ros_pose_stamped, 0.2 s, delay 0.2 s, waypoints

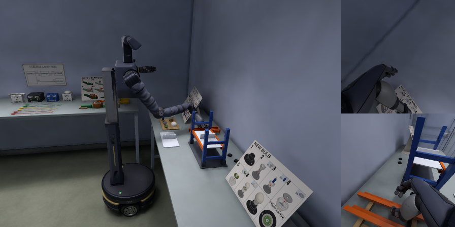R 665 -226 77, 51 -1 -86, -2 -100 1, 32, tips 15 23 124, 23 70 125, 6 70 125, -10 40 66, -22 39 59. L 303 488 442, 77 -63 -5, -64 -77 -10, 96, tips 15 12 123, 21 -106 124, 4 -106 125, -13 -107 122, -28 -104 102. Base. Camera 34 -1723 855, 20 90 -38, 98 -20 3
right_pose: {position: {x: 0.6654, y: -0.2259, z: 0.0775}, orientation: {x: 0.964, y: -0.008, z: 0.267, w: 0.005}}
right_gripper: {position: 0.0322}
right_thumb: {thumb_x: 0.0153, thumb_y: 0.0231, thumb_z: 0.1242}
right_index: {index_x: 0.0234, index_y: 0.0702, index_z: 0.1252}
right_middle: {middle_x: 0.0062, middle_y: 0.0704, middle_z: 0.1254}
right_ring: {ring_x: -0.0097, ring_y: 0.0401, ring_z: 0.0660}
right_little: {little_x: -0.0217, little_y: 0.0386, little_z: 0.0592}
left_pose: {position: {x: 0.3027, y: 0.4884, z: 0.4416}, orientation: {x: 0.671, y: -0.277, z: 0.658, w: 0.200}}
left_gripper: {position: 0.0960}
left_thumb: {thumb_x: 0.0151, thumb_y: 0.0120, thumb_z: 0.1231}
left_index: {index_x: 0.0211, index_y: -0.1056, index_z: 0.1242}
left_middle: {middle_x: 0.0040, middle_y: -0.1062, middle_z: 0.1253}
left_ring: {ring_x: -0.0126, ring_y: -0.1069, ring_z: 0.1215}
left_little: {little_x: -0.0281, little_y: -0.1044, little_z: 0.1022}
base: {forward: 0.0000, left: 0.0000, turn_left: 0.000}

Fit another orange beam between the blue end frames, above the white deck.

right_pose: {position: {x: 0.6744, y: -0.2252, z: 0.0468}, orientation: {x: 0.964, y: -0.003, z: 0.268, w: 0.003}}
right_gripper: {position: 0.0319}
right_thumb: {thumb_x: 0.0154, thumb_y: 0.0231, thumb_z: 0.1242}
right_index: {index_x: 0.0234, index_y: 0.0698, index_z: 0.1252}
right_ring: {ring_x: -0.0098, ring_y: 0.0401, ring_z: 0.0658}
right_little: {little_x: -0.0215, little_y: 0.0386, little_z: 0.0592}
left_pose: {position: {x: 0.3030, y: 0.4879, z: 0.4417}, orientation: {x: 0.671, y: -0.277, z: 0.658, w: 0.200}}
base: {forward: 0.0000, left: 0.0000, turn_left: -0.001}
